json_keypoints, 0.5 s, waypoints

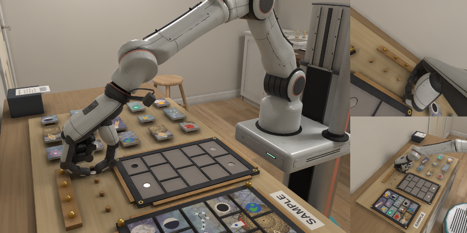R 794 141 12, 0 0 -100, 100 -3 0, 0, tips 24 52 155, 26 82 156, 9 62 104, -14 57 93, -30 56 84. Base. Camera 910 820 442, -41 -82 -39, -89 45 0
{"arm": {"points": [794.0, 140.0, 132.5, 784.2, 140.9, 12.4, 804.2, 140.2, 12.5], "thumb": [24.2, 51.9, 154.5], "index": [25.8, 82.4, 156.0], "middle": [9.3, 61.6, 104.1], "ring": [-13.9, 57.1, 93.0], "little": [-30.1, 55.7, 83.8]}, "base": [0.0, 0.0, 0.000]}

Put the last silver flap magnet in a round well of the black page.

{"arm": {"points": [794.6, 139.7, 135.5, 784.6, 140.3, 15.5, 804.6, 139.6, 15.5], "thumb": [24.3, 54.3, 153.5], "index": [25.8, 79.3, 155.2], "middle": [9.4, 62.5, 94.7], "ring": [-13.8, 57.9, 84.7], "little": [-29.9, 57.1, 76.8]}, "base": [-0.1, -0.2, 0.000]}
